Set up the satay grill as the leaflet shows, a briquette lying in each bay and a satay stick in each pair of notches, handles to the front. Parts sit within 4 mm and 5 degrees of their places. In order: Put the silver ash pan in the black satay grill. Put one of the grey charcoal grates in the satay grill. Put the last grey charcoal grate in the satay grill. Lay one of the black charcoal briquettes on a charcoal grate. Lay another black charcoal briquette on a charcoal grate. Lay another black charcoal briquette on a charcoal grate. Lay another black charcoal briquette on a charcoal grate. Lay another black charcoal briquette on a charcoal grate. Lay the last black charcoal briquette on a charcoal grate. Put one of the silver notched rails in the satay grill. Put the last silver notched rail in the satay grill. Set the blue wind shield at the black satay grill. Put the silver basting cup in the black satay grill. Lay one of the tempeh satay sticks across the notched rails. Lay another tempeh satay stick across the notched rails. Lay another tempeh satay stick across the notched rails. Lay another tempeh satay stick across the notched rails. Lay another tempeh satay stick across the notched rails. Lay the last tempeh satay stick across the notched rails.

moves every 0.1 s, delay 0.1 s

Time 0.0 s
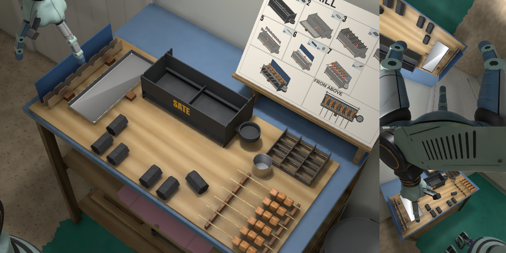C553 R421722477500600500418500557142t500418647i571541647m429541647e408633395

hold
B504498500
B515492500
B529484500
B540478500
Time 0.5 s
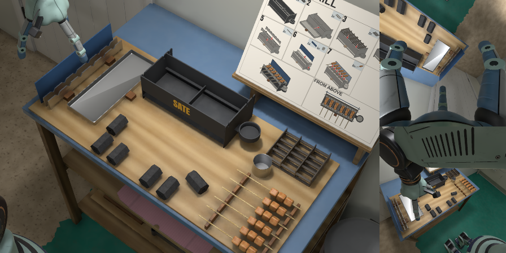C553 R424722478501600500418500557142t500418647i571541647m429541647e410633396

B546475500
B544476500
B537480500
B524487500
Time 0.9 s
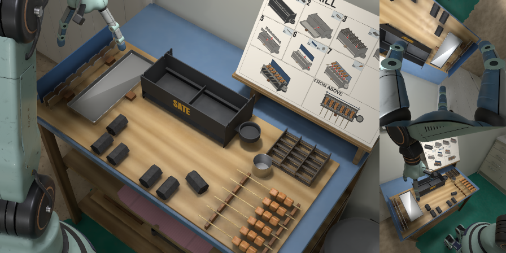C553 R445722489500600500418500557142t500418647i571541647m429541647e429633406

B510495500
hold
hold
hold
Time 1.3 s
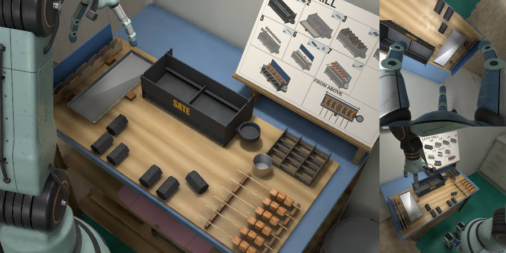C553 R449722491500600500418500557142t500418647i571541647m429541647e436633409

hold
hold
hold
hold
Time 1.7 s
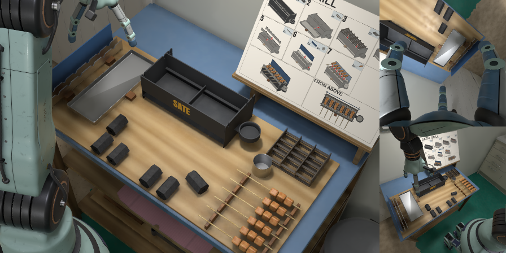C553 R449722491500600500418500557142t500418647i571541647m429541647e436633409

Rt500511500i491495500m509495500
R501501501t500512500i490494500m510494500
R501504502t500511500i491495500m509495500
R500506502t500507499i491495499m509495499
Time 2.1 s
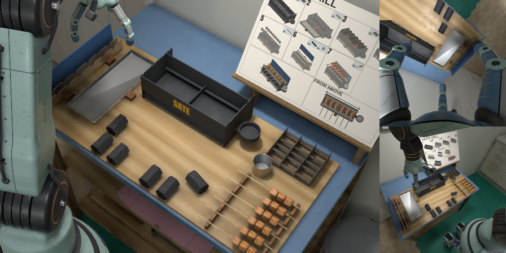C553 R449722491500600500418500557127t500429647i562536647m438536647e436633409

R500508503t500506500i491495500m509495500
R501510503t500505500i491495500m509495500
R501513504t500506500i490494500m510494500
R501514505t500507500i490494500m510494500
